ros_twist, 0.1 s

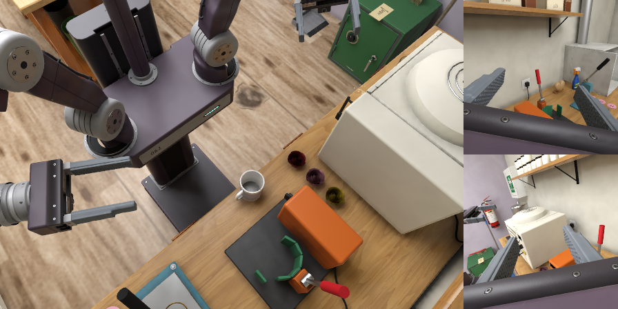R 332 -223 528, 47 88 -9, 88 -47 -2, 70. L 309 329 509, 74 -67 -7, -67 -71 -23, 110. Camera 584 -206 1029, -32 28 -90, 65 76 1

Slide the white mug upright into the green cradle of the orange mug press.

right_twist: {linear: {x: 0.013, y: 0.128, z: -0.140}, angular: {x: -0.16, y: 0.06, z: 0.15}}
right_gripper: {position: 0.043}
left_twist: {linear: {x: 0.000, y: 0.000, z: 0.000}, angular: {x: 0.00, y: 0.00, z: 0.00}}
left_gripper: {position: 0.110}
